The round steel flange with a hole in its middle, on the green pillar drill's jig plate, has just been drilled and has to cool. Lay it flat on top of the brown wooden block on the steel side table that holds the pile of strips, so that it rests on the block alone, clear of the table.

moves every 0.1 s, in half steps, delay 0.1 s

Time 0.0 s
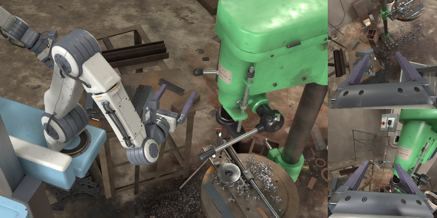C548 R513736477539507592592494461080e451675448 L427778542568573501494506400080e354672508

hold
R500502500 L500502500
R500508500e500508500 L500508500e500508500
R500518500e500518500 L500518500e500518500
R500528500e499530502 L500528500e498530499
R500538500e499540502 L500538500e498540499
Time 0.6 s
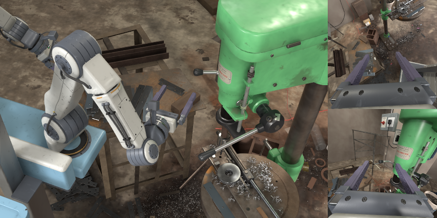C548 R513737477539507592592494461080e451676448 L427779542568573501494506400080e354673509

R500548500e500548500 L500548500e500548500
R500556500e503554497 L500558500e503554503
R500564500e507558494 L500566500e509556510
R500562500e506556496 L500562500e506556507
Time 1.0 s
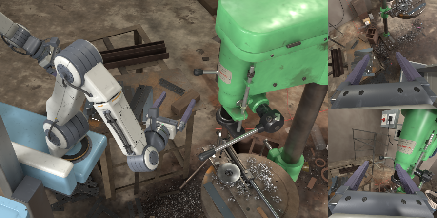C548 R513745477539507592592494461080e451684448 L427787542568573501494506400080e354681509

R500560500e503554497 L500558500e505554504
R500554500e501554498 L498554499e502552501
R500550500e499552502 L498550499e498552499
R500550500e499552502 L500550500e498552499
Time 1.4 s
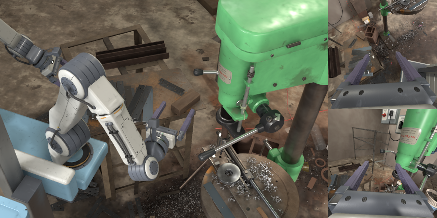C548 R513755477539507592592494461080e452694447 L427797542568573501494506400080e355690510

R500552500e500552500 L500552500e500552500
R500552500e500552500 L500552500e500552500
R500550500e499552502 L500550500e498552499
R500552500e500552500 L500552500e500552500
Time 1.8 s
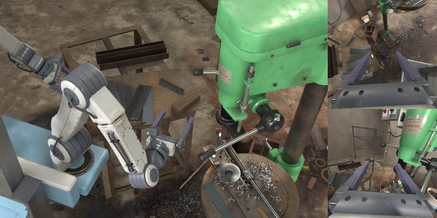C548 R513764477539507592592494461080e452703447 L427806542568573501494506400080e355699510

R500550500e500552500 L500552500e500552500
R500550500e500552500 L500550500e500552500
R500552500e500552500 L500552500e500552500
R500552500e499552502 L500550500e498552499
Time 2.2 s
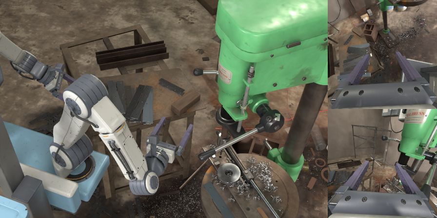C548 R513773477539507592592494461080e452711447 L427815542568573501494506400080e355708510

R500554500e500552500 L500554500e500554500
R498554499e500554500 L500554500e500554500
R498554499e500554500 L500554500e500554500
R500554500e500554500 L500554500e500554500
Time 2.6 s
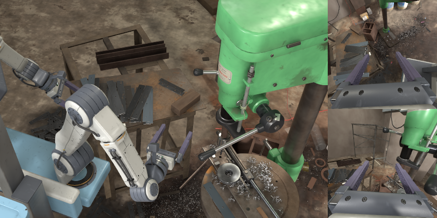C548 R513782477539507592592494461080e452720447 L427824542568573501494506400080e355717510

R500552500e500552500 L500552500e498554499
R500550500e499552502 L500550500e499552497
R500550500e499552502 L500550500e498552499
R500550500e499552502 L500550500e498552499
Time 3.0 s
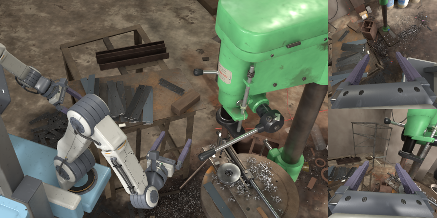C548 R513791477539507592592494461080e452730447 L427833542568573501494506400080e355727510

R500552500e500552500 L500552500e500552500
R500552500e500552500 L500552500e500552500
R500550500e500552500 L500552500e500552500
R500546500e497550503 L500548500e495552496
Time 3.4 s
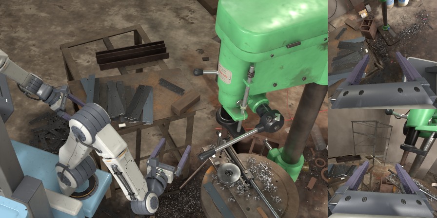C548 R513801477539507592592494461080e452741447 L427843542568573501494506400080e355738510

R500538500e491548507 L500538500e491548490
R500528500e493536506 L500528500e491538490
R500518500e497522503 L500518500e496522494
hold
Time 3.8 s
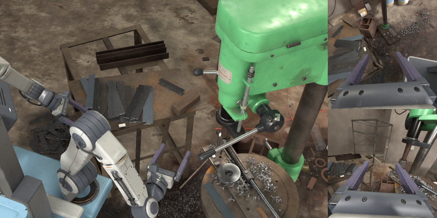C548 R513807477539507592592494461080e451747448 L427849542568573501494506400080e354744508

hold
hold
R501508503488496497497
R504516506477492493500
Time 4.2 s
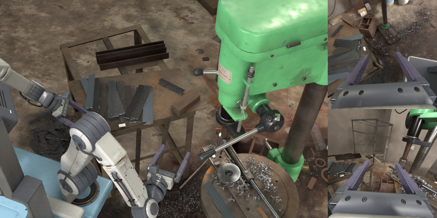C548 R513808477539507592592494461080e451748448 L427850542568573501494506400080e354745508

R509526510461486489493
R510536513450480484487
R513542516436476481500
R517548516427474477492
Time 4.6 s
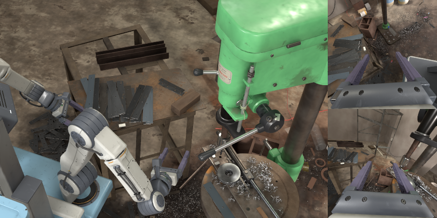C548 R515813479532526591594480472064e449747450 L427850542568573501494506400080e354745508

R522550515422472475500
R526548515420470474492
R532544513421470473500
R539538509421470473492
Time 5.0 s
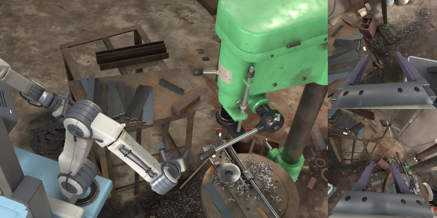C548 R518821482524561576592460503048e445745457 L427850542568573501494506400080e354745508

R550534505423468471500
R561528498422468473500
R574526487422466475500
R588524475423464478500
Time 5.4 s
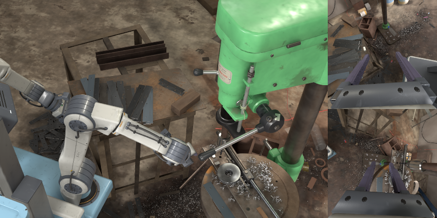C548 R527827483524586546581456540040e444745462 L427850542568573501494506400080e354745508

R598526464427464484500
R601526456432466488500
R592528457440470493500
R579526458448474494500
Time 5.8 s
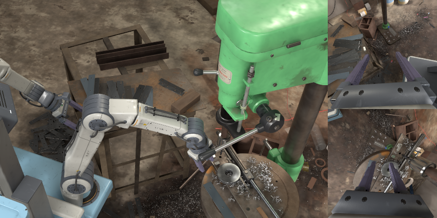C548 R543832477526596512565473571040e455747465 L427850542568573501494506400080e354745508

R560524468460480497500
R544518477470484499500
R525512486
hold
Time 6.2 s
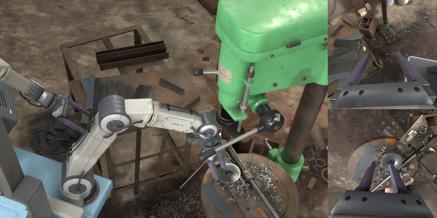C548 R554836472527596493556490582040e466752468 L427850542568573501494506400080e354745508

R503502497
hold
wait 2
R508506501499500502500
R518512503
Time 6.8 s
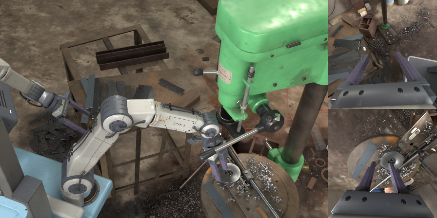C548 R555836471527596492555492583040e468753468 L427850542568573501494506400080e354745509

R522524504
R520532504499500502500
R514536503
R509534504
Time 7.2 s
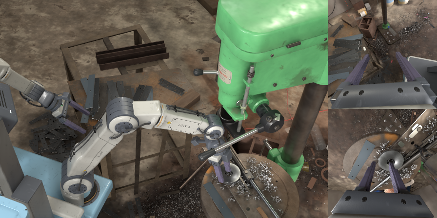C548 R558840472526596491555493583040e472755469 L427850542568573501494506400080e354745509

R504528501
R502522501
R500516500
R500510500
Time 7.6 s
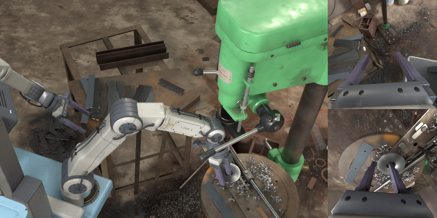C548 R559845472526596491555493583040e474757469 L427850542568573501494506400080e354745509

hold
hold
hold
R500500500500500500475
hold
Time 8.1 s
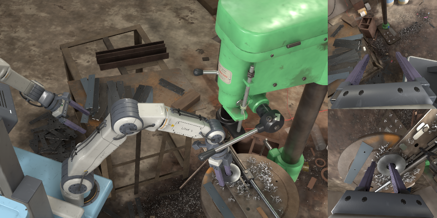C548 R559846472526596491555493583040e475757469 L427850542568573501494506400080e354745509

hold
hold
R500494500
R500488500
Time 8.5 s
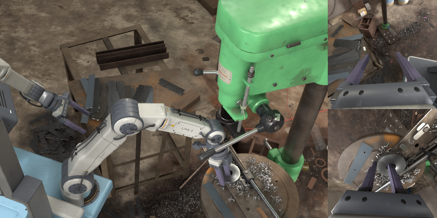C548 R559846472526596491555493583032e475757469 L427850542568573501494506400080e354745509

R497480501499498497500
R495470502499496493500
R487464495496492488500
R474468479493492484500
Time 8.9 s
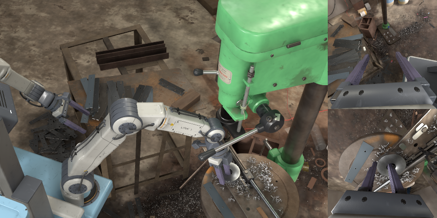C548 R558844472527596490554493584032e474756469 L427850542568573501494506400080e354745508

R464472477493490486500
R455480493494488487500
R456486519497486490500
R461492543499486491500
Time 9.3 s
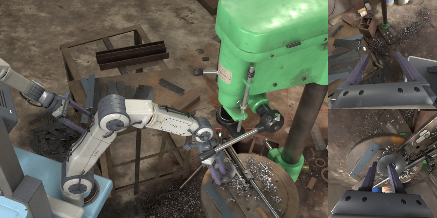C548 R553840469535593488549493587032e464751468 L427850542568573501494506400080e354745509

R471494551502488494500
R480494550504490495500
R487494538
hold
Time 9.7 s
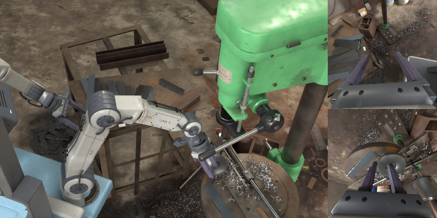C548 R548839477539592491542491590032e458749469 L427850542568573501494506400080e354745509

R496496509
hold
hold
hold
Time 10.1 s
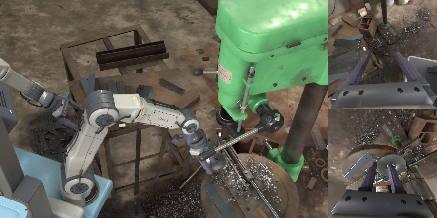C548 R547839480540591492541490591032e457748470 L427850542568573501494506400080e354745509

hold
hold
hold
hold
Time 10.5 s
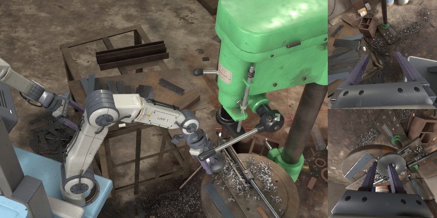C548 R547839480540591492541490591032e457748470 L427850542568573501494506400080e354745509

hold
hold
hold
hold
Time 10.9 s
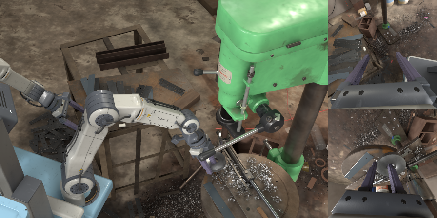C548 R547839480540591492541490591032e457748470 L427850542568573501494506400080e354745509

hold
R483498510501494496500
R465500523502490494500
R445500545504482491500
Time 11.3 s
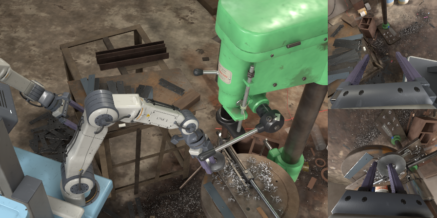C548 R546839480541591493539489591032e457748470 L427850542568573501494506400080e354745509

R438500568505478487500
R444498596509472484500
R460494617513468479500
R482490633515466478500
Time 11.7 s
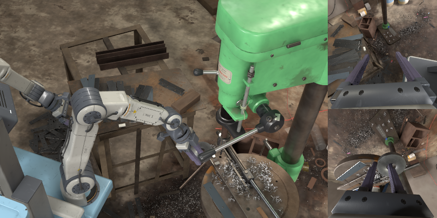C548 R536839495549587504523483596032e446745470 L427850542568573501494506400080e354745509

R497490641514466480500
R511490644513468484500
R516494644512470487500
R518498643509472488500
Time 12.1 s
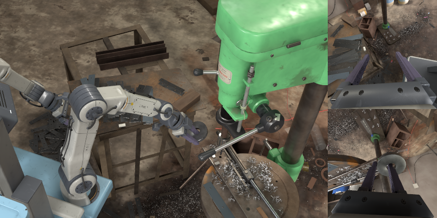C548 R536838519556581520502475597032e448746475 L427850542568573501494506400080e354745508

R519506641506474491500
R517514640505476493500
R513520639501476496500
R511528636501478498500
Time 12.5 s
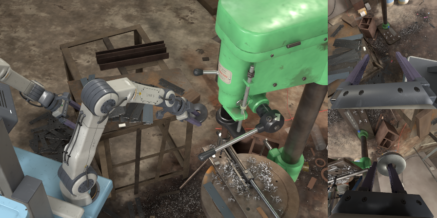C548 R539840540555578529489473596032e454749482 L427850542568573501494506400080e354745508

R507534634498480499500
R502542630496482500500
R495548627493482501500
R488556622490484504500
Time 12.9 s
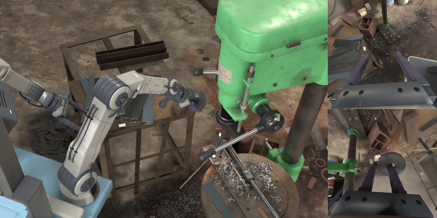C548 R540847563552579533478475594032e462757495 L427850542568573501494506400080e354745508

R483564618486486507500
R476572613482488512500
R469578604478488517500
R464584591474488522500
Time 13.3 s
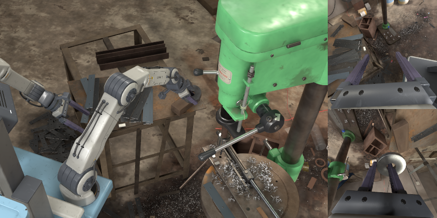C548 R537858583545585529471483594032e467769511 L427850542568573501494506400080e354745508

R463586578473490526500
R467578560474490526500
R476564540480492522500
R484544524487492516500
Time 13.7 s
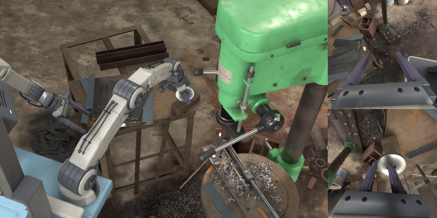C548 R531873595529594515467495594032e472791526 L427850542568573501494506400080e354745508

R493528512493494512500
R498514506
R499504502499500504500
hold
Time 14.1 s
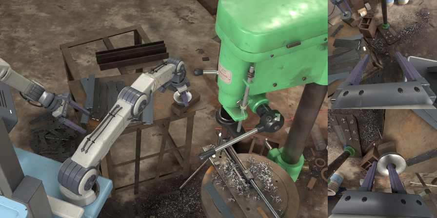C548 R529879597522597511464497593032e474805530 L427850542568573501494506400080e354745508

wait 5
R502494501
hold
hold
hold
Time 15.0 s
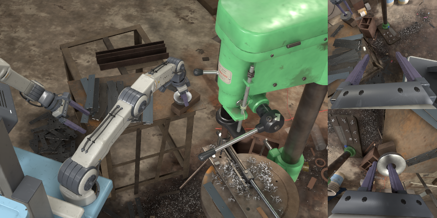C548 R529879597522597511465498594032e475806530 L427850542568573501494506400080e354745509

R499504502
R501514503499500502500
R501522503
R501524503
R500520500
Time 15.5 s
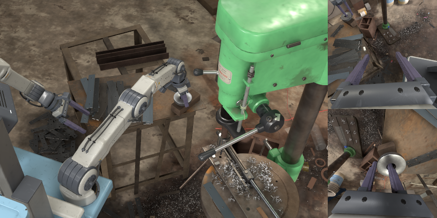C548 R529882598521597510465498594032e475810531 L427850542568573501494506400080e354745509

R500516500
R500510500
R500506500
hold
